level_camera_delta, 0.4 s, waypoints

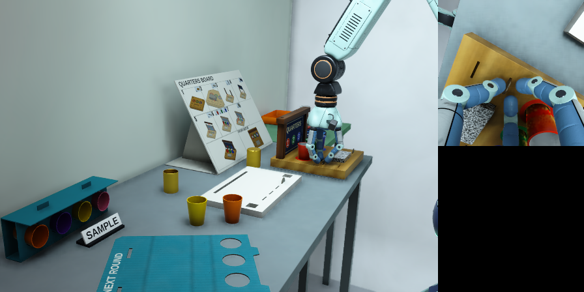R 298 351 1167, 1 100 0, -87 1 50, 15, tips 0 -16 146, 13 8 147, -13 7 146. Base. Camera 398, 0 26 96, 100 -1 0

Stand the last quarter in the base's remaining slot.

R501479500500500500499t500500500i501500499m500500500 B500500500
